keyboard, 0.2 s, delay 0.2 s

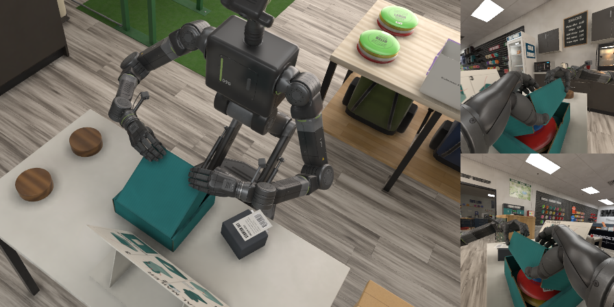R -112 1195 950, 75 54 -39, 6 -64 -77, 64, tips 16 7 125, 21 87 125, 4 87 125, -13 86 122, -28 89 109. L 27 1193 859, -65 54 54, 73 64 25, 64, tips 15 -7 124, 21 -86 126, 4 -87 125, -12 -87 122, -28 -89 109. Base. Camera 1378, 8 78 62, 99 -10 0

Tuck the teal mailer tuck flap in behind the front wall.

R> x1 thumb -1 0 -1 L> x1
